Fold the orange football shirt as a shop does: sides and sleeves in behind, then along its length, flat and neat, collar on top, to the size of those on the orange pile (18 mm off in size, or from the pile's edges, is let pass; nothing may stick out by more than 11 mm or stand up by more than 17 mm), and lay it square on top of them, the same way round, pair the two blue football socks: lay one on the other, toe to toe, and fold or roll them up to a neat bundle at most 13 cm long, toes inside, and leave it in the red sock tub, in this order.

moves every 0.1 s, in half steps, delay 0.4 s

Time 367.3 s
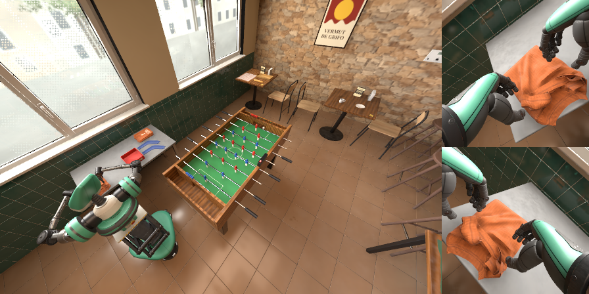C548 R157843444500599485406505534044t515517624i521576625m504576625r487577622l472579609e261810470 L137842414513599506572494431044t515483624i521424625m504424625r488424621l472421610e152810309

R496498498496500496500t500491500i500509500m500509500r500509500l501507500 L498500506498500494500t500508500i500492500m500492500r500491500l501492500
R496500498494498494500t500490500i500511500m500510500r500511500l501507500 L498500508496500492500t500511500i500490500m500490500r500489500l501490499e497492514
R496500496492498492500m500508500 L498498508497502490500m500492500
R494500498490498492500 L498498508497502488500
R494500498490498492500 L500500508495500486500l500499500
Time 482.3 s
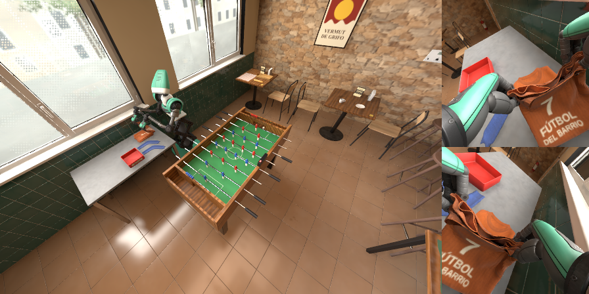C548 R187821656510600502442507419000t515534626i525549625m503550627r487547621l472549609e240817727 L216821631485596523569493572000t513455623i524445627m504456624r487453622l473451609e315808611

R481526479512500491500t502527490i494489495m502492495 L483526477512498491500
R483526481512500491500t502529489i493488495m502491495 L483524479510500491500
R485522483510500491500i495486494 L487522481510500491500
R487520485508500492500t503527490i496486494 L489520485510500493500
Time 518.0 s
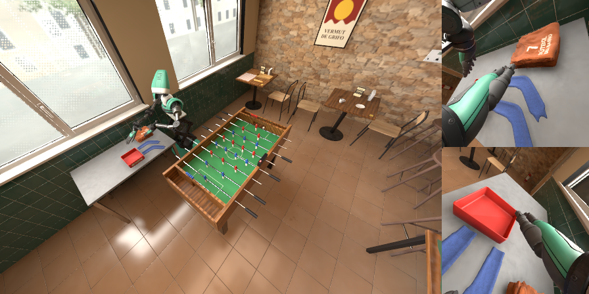C548 R207827581495600493439491421029t555604574i527643597m504653602r482644598l460623585e230796688 L254827602498600500600502495029t556396574i527357597m504347602r482355597l460377585e361771578

Lt441573523i498518509m500525509r503525513l510516514
Lt456545505m500517504r502517507l506510508
Lt481521497
Lt491508497l501501501
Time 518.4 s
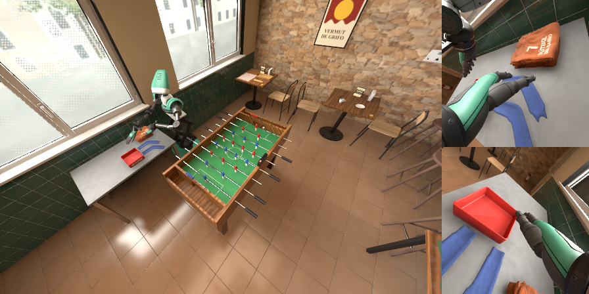C548 R207827581495600493439491421029t555604574i527643597m504653602r482644598l460623585e230796688 L254827602498600500600502495059t573452610i522382619m504372619r485371611l464382591e361771578

Rt503498501i500499502 Lt494503499
Rt519481512i498491511m500494506r501498502
Rt522452530i496481518m500479515r502489510l502497504
Rt501424545i495472522m500465520r504479517l505494507
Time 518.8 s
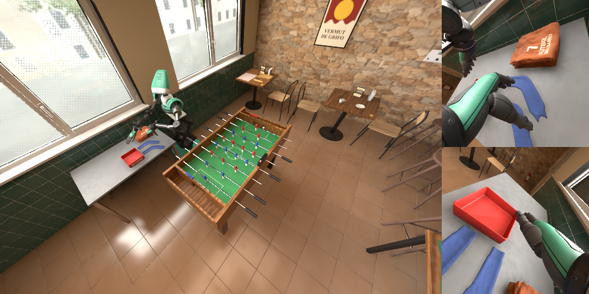C548 R207827581495600493439491421029t555604574i527643597m504653602r482644598l460623585e230796688 L254827602498600500600502495096t521511624i521394624m504393625r488393621l471396602e361771578

Rt457409540i496473517m500464515r504475518l509487513
Rt445427523i498481510m500476509r504473514l509486513
Rt457455505m500486503r502481508l506490508
Rt480480497l503496503
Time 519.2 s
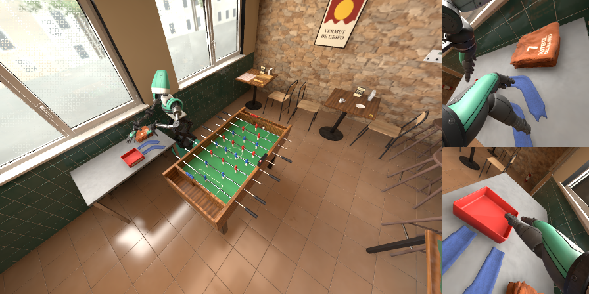C548 R207827581495600493439491421051t577563601i523625615m504633617r484634607l462620588e230796688 L254827602498600500600502495096t515513623i521395624m504394625r488393622l472396602e361771578

Rt489492498l501497502
R500506500t493497499e506510498 L500504500e502514502
R500522500l501500500e520536493 L500520500e504546506
R502540500e528562491 L500538500e503574510
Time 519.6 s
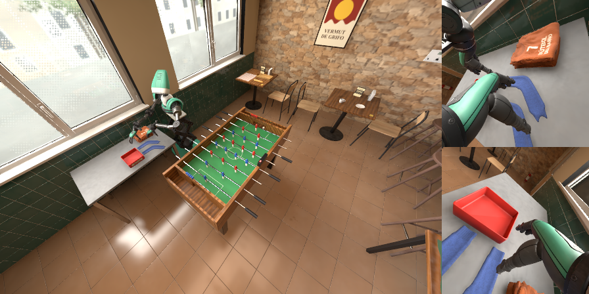C548 R207827581495600493439491421096t522490624i521606624m504607625r488607621l471605602e230796688 L254827602498600500600502495096t515513623i521395624m504394625r488393622l472396602e361771578

R502548498e529570489 L500546500e503584510
R500544498e525566489 L498542500e501580510
R498530500e523560487 L500530500e502572508
Re523538489 L500512502e502552508
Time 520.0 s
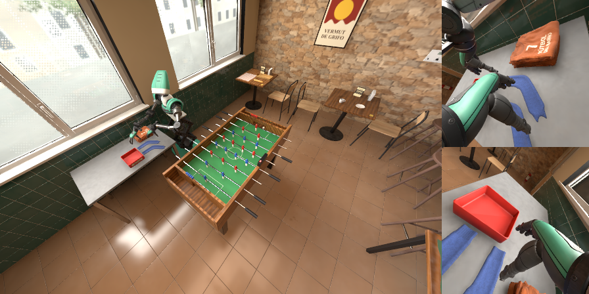C548 R207832581495600493439491421096t515488623i521606624m504607625r488607621l472602603e233803687 L254832603498600500600502495096t515513623i521395624m504394625r488393622l472396602e362779579

R502498502 Le502524506
hold
hold
R500502500
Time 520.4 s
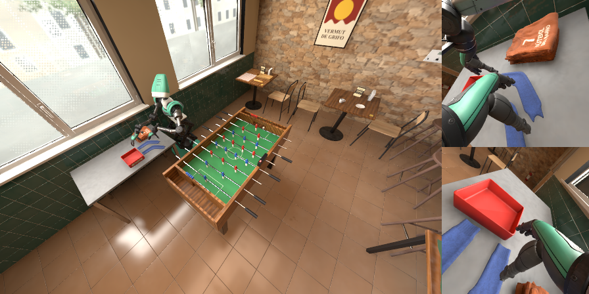C548 R207839581495600493439492421096t515488623i521606624m504606625r488607621l473603603e238815685 L254839602498600500600502496096t515513623i521395624m504394625r488393622l472396602e362794581

Rt500502500i500495501m500498500r500498500l500498501 Lt500498501i500502501m500502500r500502500l500501501
R500502500t500507501i500489501m500493500r500492500l500494503 L500504500t500493501i500507501m500507500r500507500l500505503
R500504500500498500500t500512501i500485501m500488500r500487500l500489505 L502506500t500488501i500512501m500512500r500512500l501508504
R500508500t500515501i500488500m500488500r500488500l500489504e488496503 L502508502t500486501i500513500m500512500r500512500l501508504
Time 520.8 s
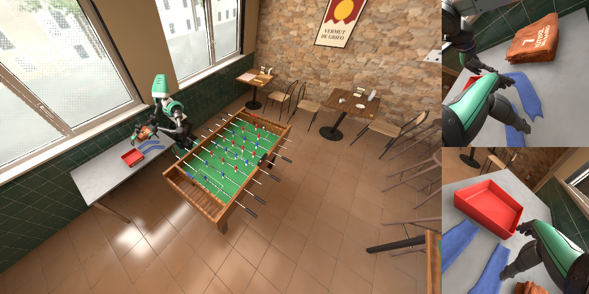C548 R207838581495600493439491422096t515488623i521606624m504606625r488607621l473603603e239815685 L254838603498600500600502496096t515513623i521395624m504394625r488393622l472396602e362795581

R500510502502500500500t499514500i500488500m500488500r500488500l500488502e484494505 L500510502i500511500m500512500r500512500l501509504
R498510502502500498500t499513500i500488500m500488500r500487500l499489500e486494505 L500514502i500511500m500512500r500512500l500508503
R498512500t500514500i500488500m500488500r500488500e488496503 L500516500i500512500m500512500r500512500l500510502
R498514500t500513500i500489500m500488500r500488500l499493499e488496503 L502516502t500499498i500511500m500512500r500512500l500511501
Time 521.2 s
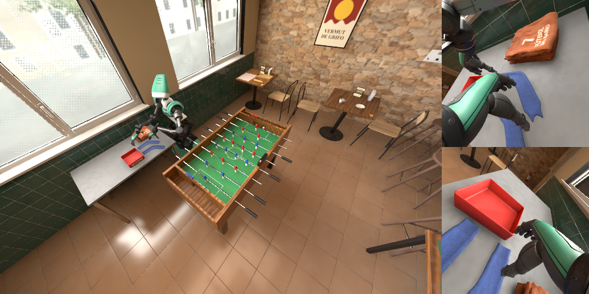C548 R207839581495600493439491421083t516497624i521593625m504598625r488597621l473593608e239815685 L254839603498600500600502496086t515505624i521405626m504403625r488402622l472402606e362795581

R500514502502500498500t500510500i500495500m500488500r500490500e488496503 L502516502t500493499i500511500m500512500r500511500l500512500
R500514502t500502500i500496500m500495500r500495500e494496502 L500516502t500489500i500505500m500505500r500505500l500510500
R500516502502500498500t500502500m500495500r500496500e498500500 L500518502t500489500i500504500m500505500r500504500l500504500
R500518500t501503500i500496500m500499500 L500518502t500489500l500502500
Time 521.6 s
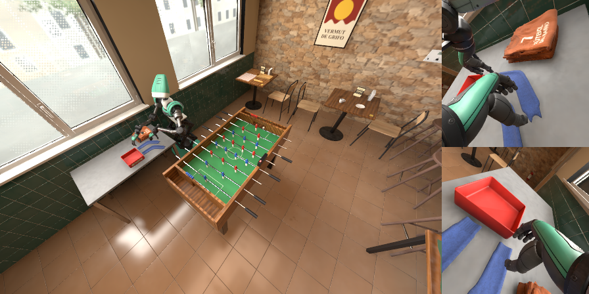C548 R207842581495600494439493421048t515516624i521577625m504581625r488580621l472578609e235814686 L254843603498600500600502496061t515496625i521421626m504419625r488419622l473415609e363796582

R500518500t500499500i500499500r500499500 L502518500t500494499i500506499m500504499
R500518498502500500500t500503500i500498500m500499500 L500518500t499500500i500501500m500501500
R498518500t499500500i500501500e494494500 L500518500t500498500i500499500
R498518500t500501500e488492501 L500518502t501489499i500503500m500502500
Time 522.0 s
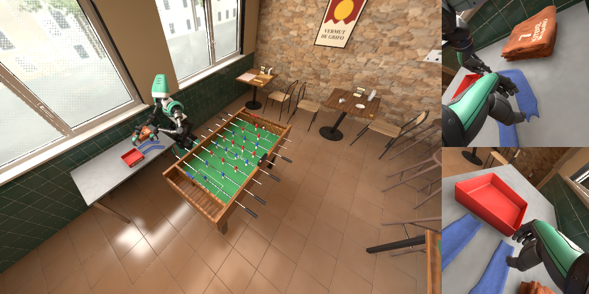C548 R207845581497600496439495421038t515520624i521572625m504574625r488573621l472575609e234813686 L254846603498600500600502496042t515484625i521427626m504427625r488426622l473424609e363797583

R498518500500500498500e490494501 L502516500t500499500i500499500m500499500
R498518498e496496500 L502516500t500499500
R498516498e498498498 L500514500i500497500
R496516498502500500500e502500496 L500512500t500501500
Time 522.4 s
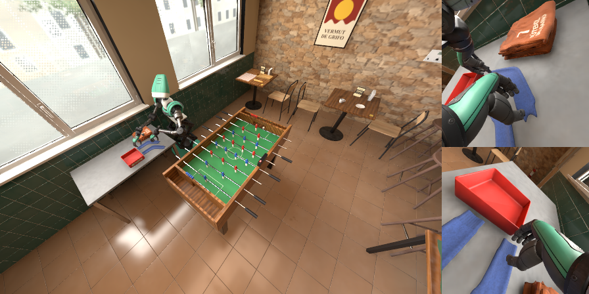C548 R207849581497600497439495421036t515521624i521572625m504573625r488573621l472575609e233813686 L254850603498600500600502496035t515479624i521429625m504428625r488426622l472424609e363798583

R496516498e502500496 L500512500
R498512498 L500512500
R498512498 L500510500
R498512498500500498500 L500508500
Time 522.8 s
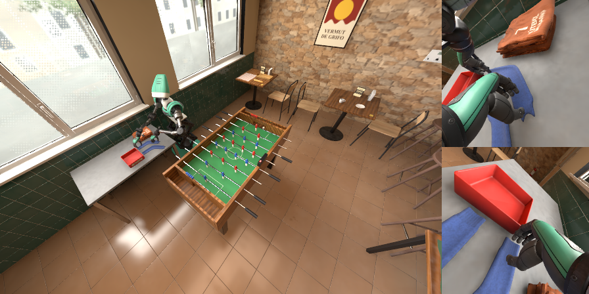C548 R206853581498600498439497421036t515521624i521572625m504573625r488573621l472575609e233812686 L254853603498600500600502496036t515478624i521428625m504427625r488426622l472425609e363799584

R498508498 L500506500
R500504500
hold
hold
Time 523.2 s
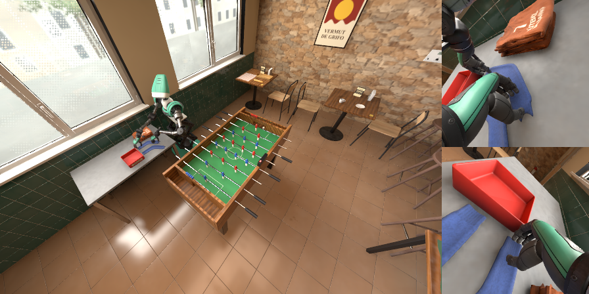C548 R206856580498600498439497421036t515521624i521572625m504573625r488573621l472575609e233812685 L254856603498600500600502496036t515479624i521428625m504427625r488426622l472425609e363800584

hold
R500500500
R500502500 L500502500
R500504500 L500504500
R500506500 L500506502
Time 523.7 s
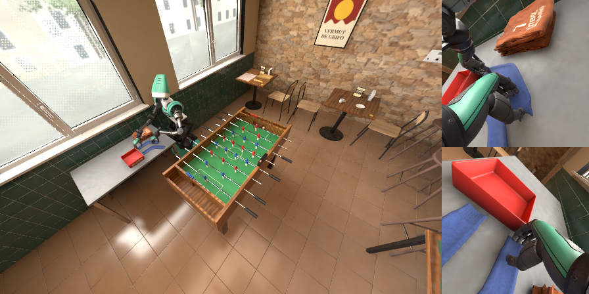C548 R206857580499600498439498421036t515521624i521572625m504573625r488573621l472575609e233812685 L254856603498600500600502496036t515479624i521428625m504427625r488426622l472425609e363800585

R500506500 L500506502
R500504500 L500506500
R500504500 L500506500
R500504500 L502506500
R500506500 L502506500
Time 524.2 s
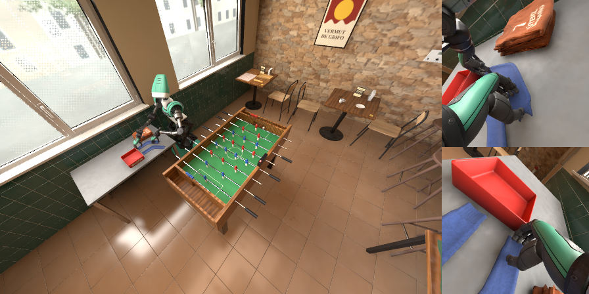C548 R206858580499600498439498421036t515521624i521572625m504573625r488573621l472575609e234812685 L254857603498600500600502495036t515479624i521428625m504427625r488426622l472425609e363801585

R500506500
R500506500 Lm499500501
hold
Lt500500501
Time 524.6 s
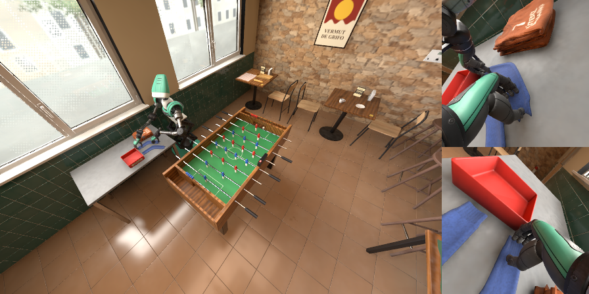C548 R206858580498600498439497421036t515521624i521572625m504573625r488573621l472575609e234812685 L254858603497600500600503495036t515479624i521428625m504427625r488426622l472425609e363801585

Rm499500500
L502506500500500498500i500499501
hold
Li500499500
Rt500504500i500495500m500496500r500496500l500495500 L500508500t500495500i500505500m500505500r500505500l500504500
R502506502502500500500m501495500r500495500l500494500 L498506500t500494500i500507500l500505500
R502506504502500498500t500505500i500495500l500494500 L496506500t500493500i500506500m500505500r500505500
R502506504502500498500t501504500i500495500m500495500r500495500l501494500 L494506498t500493500i500507500m500505500r500505500l500505500
R502506504502500498500t501504500i500495500m500495500r500495500l501495500 L494506498t500494500i500507500m500505500r500505500l500505500
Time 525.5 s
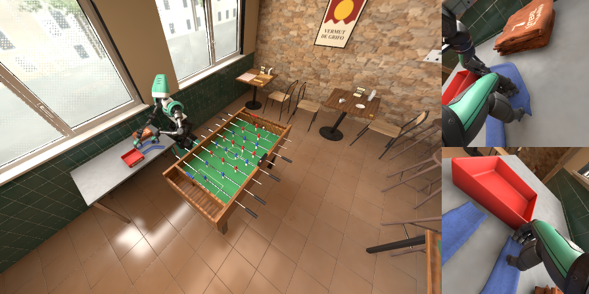C548 R206858580499600498439498421036t515521624i521572625m503572625r488573621l472575609e234812685 L254858603498600500600502495035t515478625i521428626m504428625r488426622l472425609e363801585

R504506504t501504500i500494500m500495500r500495500l500495500 L496506500t500494500i500507500m500505500r500505500l500505500
R504506506t500504500i500494500m500495500r500495500l500496500 L496506500t500494499i500507499m500505500r500505500l500505500
R504506506t500504500i500494500m500495500r500495500l500496500 L496506500t500494499i500507499m500505500r500505500l500505500
R504508506t500504500i500494500m500495500r500495500l500496500 L496506500t500494499i500507499m500505500r500505500l500505500
